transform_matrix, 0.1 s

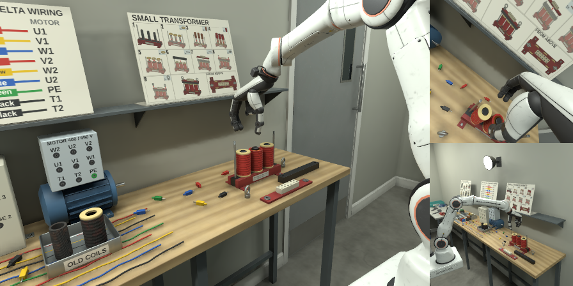R 739 -106 1075, 0 -1 -100, 98 18 0, 75, tips 21 18 177, 33 114 178, 9 114 178, -14 56 90, -31 56 82. Camera -58 477 1300, 84 -47 -27, -49 -87 -4
matrix: -0.184 0.983 0.000 0.739 0.983 0.184 -0.011 -0.106 -0.011 -0.002 -1.000 1.075; gripper: 0.075; thumb: 0.021 0.018 0.177; index: 0.033 0.114 0.178; middle: 0.009 0.114 0.178; ring: -0.014 0.056 0.090; little: -0.031 0.056 0.082

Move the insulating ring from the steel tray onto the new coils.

matrix: -0.226 0.974 -0.009 0.720 0.974 0.226 -0.010 -0.056 -0.007 -0.011 -1.000 1.078; gripper: 0.074; ring: -0.014 0.057 0.092; little: -0.030 0.055 0.085
